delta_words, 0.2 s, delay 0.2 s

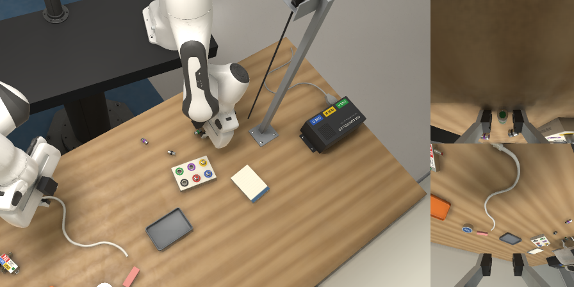R -276 1062 344, 36 93 -9, 25 0 97, 27. L 117 1247 646, -29 94 -17, 51 0 -86, 27. Camera 1262, 12 90 43, 99 -13 0

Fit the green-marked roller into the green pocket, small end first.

R right 0 L up 1 close 18
